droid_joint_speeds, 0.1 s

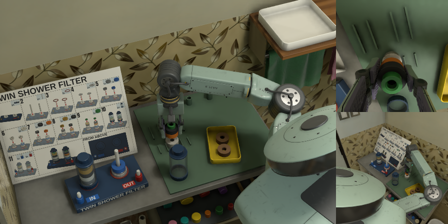R joints 60 107 -78 99 -71 98 -98, 712 -61 75, 0 0 -100, -63 -78 0, 42. Torso joints 605. Base. Camera -268 741 1443, 55 -44 -71, -66 -75 -3

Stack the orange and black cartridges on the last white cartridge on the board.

[0.00, -0.06, -0.08, 0.07, -0.07, -0.08, 0.04, 0.72, 0.001, 0.000, 0.000, 0.00]
